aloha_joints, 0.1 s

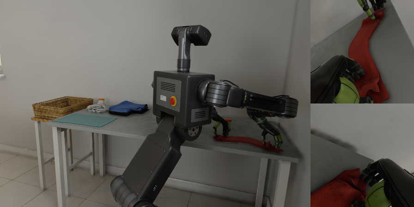R joints 79 28 -99 90 -129 99 -46, 531 -196 831, 5 1 -100, 38 -93 1, 46, tips 15 15 124, 21 77 125, 4 75 125, -12 74 122, -28 77 110. L joints 63 40 -90 125 30 -70 64, 396 53 832, 1 1 -100, -88 48 0, 47, tips 15 -15 124, 21 -77 126, 4 -77 125, -13 -75 122, -27 -79 109. Torso joints 403. Base. Camera -682 -867 1314, 52 83 -21, 85 -53 2
[1.103, 0.690, -1.565, 2.185, 0.531, -1.218, 1.109, 0.48, 0.015, -0.015, 0.124, 0.021, -0.077, 0.126, 0.004, -0.077, 0.125, -0.013, -0.075, 0.122, -0.027, -0.079, 0.109, 1.378, 0.495, -1.735, 1.570, -2.257, 1.732, -0.806, 0.48, 0.015, 0.015, 0.124, 0.021, 0.077, 0.125, 0.004, 0.075, 0.125, -0.012, 0.074, 0.122, -0.028, 0.077, 0.110, 0.403, 0.000, 0.000, 0.000]

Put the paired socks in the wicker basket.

[1.101, 0.701, -1.565, 2.202, 0.529, -1.223, 1.112, 0.49, 0.015, -0.016, 0.124, 0.021, -0.078, 0.126, 0.004, -0.078, 0.125, -0.012, -0.079, 0.121, -0.027, -0.081, 0.110, 1.382, 0.499, -1.735, 1.568, -2.255, 1.730, -0.813, 0.50, 0.015, 0.016, 0.124, 0.021, 0.078, 0.126, 0.004, 0.078, 0.125, -0.012, 0.078, 0.122, -0.027, 0.080, 0.109, 0.403, 0.000, 0.000, 0.000]
